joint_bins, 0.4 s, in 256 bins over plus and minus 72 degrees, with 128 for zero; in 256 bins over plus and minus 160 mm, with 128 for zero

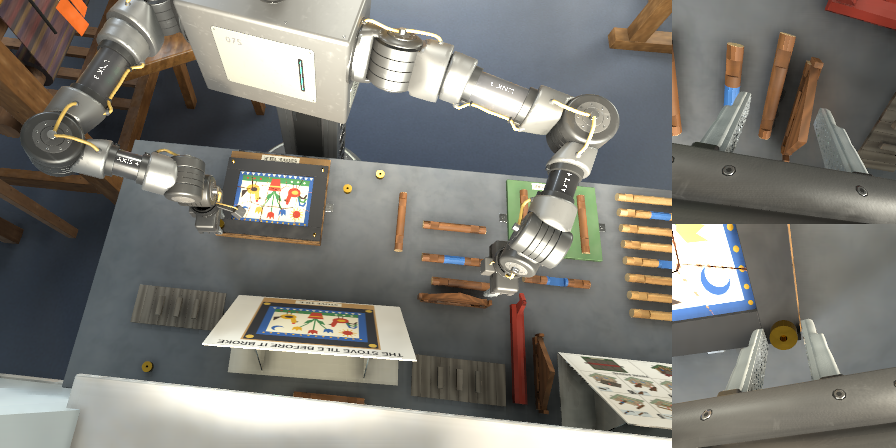R joints 93 10 -116 117 -66 -8 -90, 397 -90 57, 0 0 -100, 96 26 0, 34. L joints 118 85 -127 101 -81 1 26, 360 606 122, 0 0 -100, 98 19 0, 63. Torso joints 689. Base. Camera 714 320 1179, -34 -9 -94, -29 96 1

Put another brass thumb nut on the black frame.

132 132 130 132 127 131 127 78 128 128 128 128 128 128 128 145 128 128 128 128
